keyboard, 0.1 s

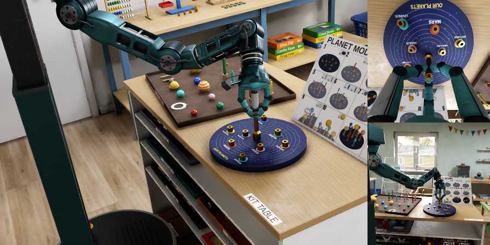R 138 642 1240, 0 100 1, 10 -1 99, 7, tips 0 -12 151, 10 6 151, -10 6 151. Base. Camera 755, -6 46 89, 99 12 0

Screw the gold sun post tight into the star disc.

> e8 z18
